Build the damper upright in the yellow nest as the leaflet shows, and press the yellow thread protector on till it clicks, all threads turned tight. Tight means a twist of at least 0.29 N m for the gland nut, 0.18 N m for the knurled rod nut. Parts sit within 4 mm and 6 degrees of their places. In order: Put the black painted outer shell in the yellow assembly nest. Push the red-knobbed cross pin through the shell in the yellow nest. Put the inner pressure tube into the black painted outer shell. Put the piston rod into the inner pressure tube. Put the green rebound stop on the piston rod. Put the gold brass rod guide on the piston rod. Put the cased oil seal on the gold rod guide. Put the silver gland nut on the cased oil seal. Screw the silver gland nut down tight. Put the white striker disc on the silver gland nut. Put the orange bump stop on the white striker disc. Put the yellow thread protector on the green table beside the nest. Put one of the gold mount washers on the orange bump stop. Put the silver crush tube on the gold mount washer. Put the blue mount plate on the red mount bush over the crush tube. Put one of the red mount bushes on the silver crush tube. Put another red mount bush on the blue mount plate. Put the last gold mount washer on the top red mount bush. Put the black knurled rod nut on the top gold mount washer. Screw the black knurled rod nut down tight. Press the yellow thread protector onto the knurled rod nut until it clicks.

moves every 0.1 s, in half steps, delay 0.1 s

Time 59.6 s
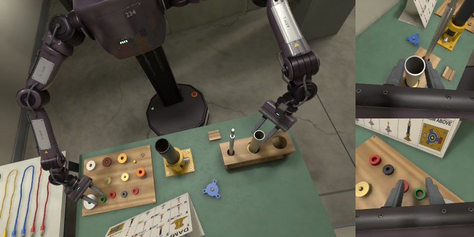C564 R353744262560567457441500419040e324647356 L538692310442567454438500578038e551621415

R494502500500502500500
hold
hold
hold
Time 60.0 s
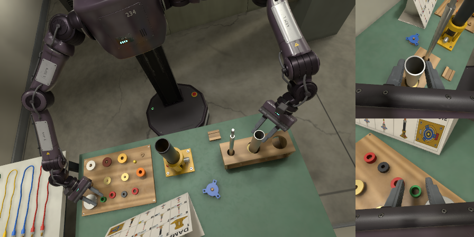C564 R352745262560567456441500419040e326650355 L538692311442567454438500578038e551621415

hold
R503498505
R503496505
hold
hold
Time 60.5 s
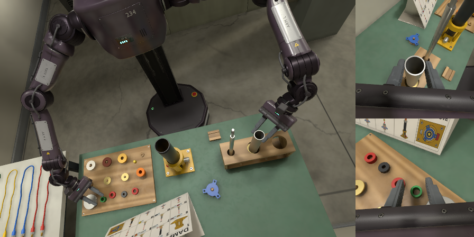C564 R352745262560567456441500419040e326649355 L538692311442567454438500578038e551621415

hold
L499494504
L499492502
L499488502
L499486502
L499484504
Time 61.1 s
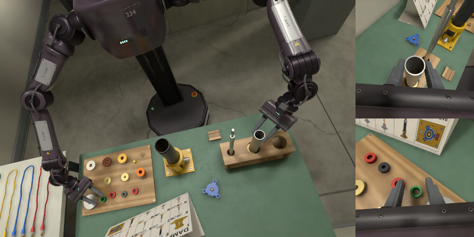C564 R352745262560567456441500419040e326649355 L538691311442567454438500578038e551621415

L499486504
hold
hold
hold
L499476504
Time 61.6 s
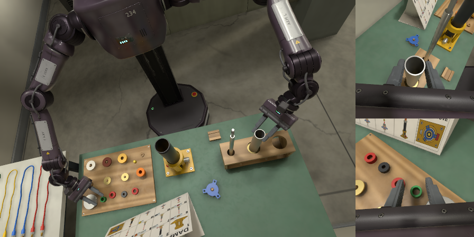C564 R352745262560567456441500419040e326649355 L538690311442567454438500578038e551620415

L499452504
L497434503
L491426508498500501500
L476428520
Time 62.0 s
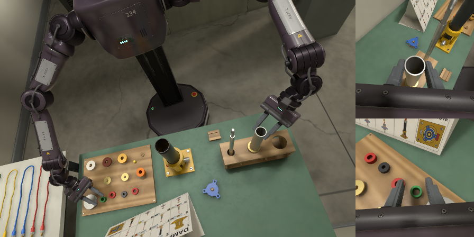C564 R352745262560567456441500419040e326649355 L538682311442567454438500578038e552617416

L457436535
L438440549
L424438553
L414436546
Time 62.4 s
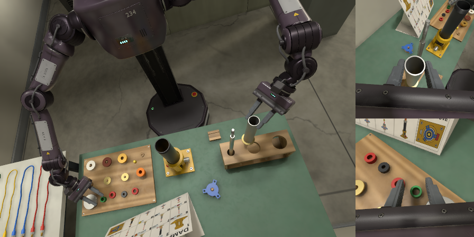C564 R352745262560567456441500419040e326649355 L529668317442567453437500578038e554615427

L410436530
L406436509e499482498
L405438491
L405436483
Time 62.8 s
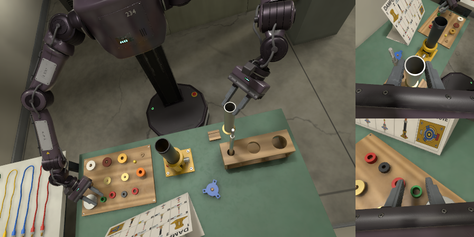C564 R352745262560567456441500419040e326649355 L510655324442567454437500578038e554614433

L405438483
L407436484
L407436484
L405440481
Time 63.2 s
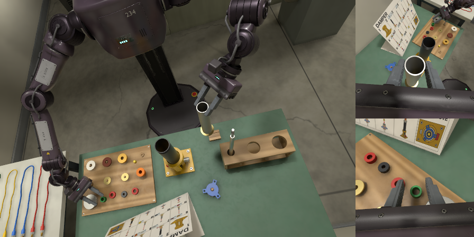C564 R352745262560567456441500419040e326649355 L489642319442567454437500578038e552608424

L404450479e473462434
L410464474e469466433
L416478474e467474434
L419492471e463480433
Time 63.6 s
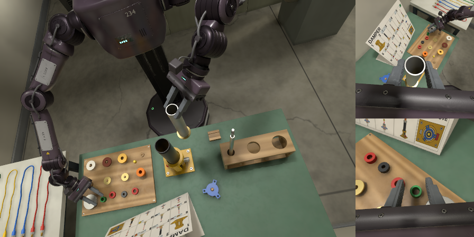C564 R352745262560567456441500419040e326649355 L468632314442567454438500578038e547601410

L423500472e460484435
L434502475e462488443
L451502482
L477500493
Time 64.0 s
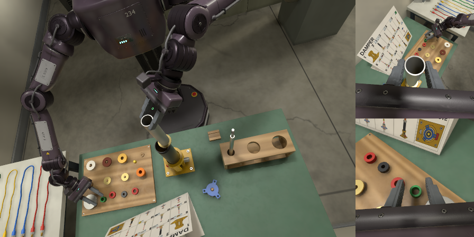C564 R352745262560567456441500419040e326649355 L452631308442567454438500578038e539597397

hold
hold
hold
L501496502
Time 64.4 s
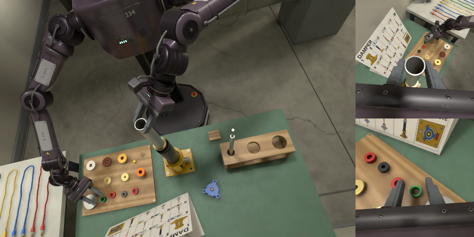C564 R352745262560567456441500419040e326649355 L447632306442567453437500578038e537597395

hold
L501500502
L505508504
L507514504
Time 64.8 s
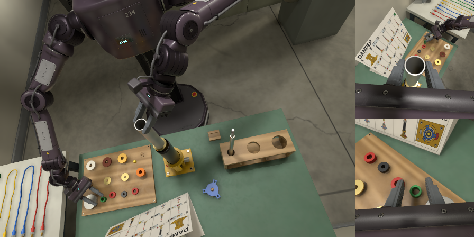C564 R352745262560567456441500419040e326649355 L447632306442567453438500578038e537597395

L505512504
L503510505
L501510504
L501520504
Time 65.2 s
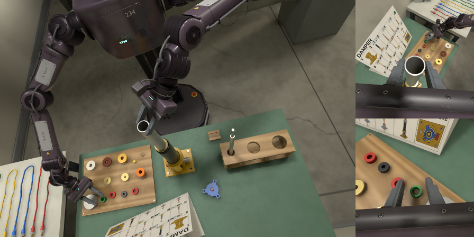C564 R352745262560567456441500419040e326649355 L448636305442567453437500578038e538598395

L501536504
L502556507498500499500
L502572507
L500580506498500501500
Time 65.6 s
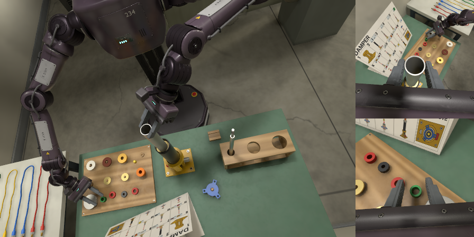C564 R352745262560567456441500419040e326649355 L447645306442567453437501578038e539602394

L501582504
L503584503e497532489
L503582503e495528488
L503574503
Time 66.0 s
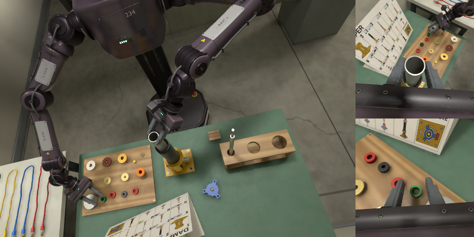C564 R352745262560567456441500419040e326649355 L447664306442566452437502578038e540610393

L501560502
L501544502
L503530505
L503516505500500500515
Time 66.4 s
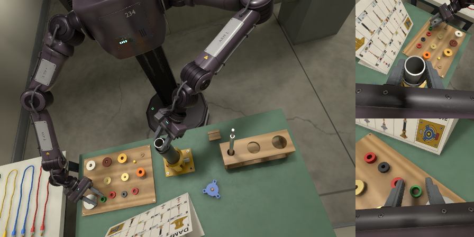C564 R352745262560567456441500419040e326649355 L447677305442566452437502578038e540617392

L501504502
hold
hold
L503500505
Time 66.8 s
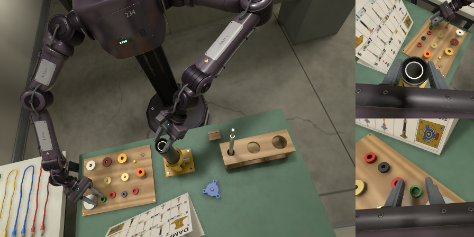C564 R352745262560567456441500419040e326649355 L447681305442566452437502578053e540618392

hold
hold
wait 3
L505500504
hold
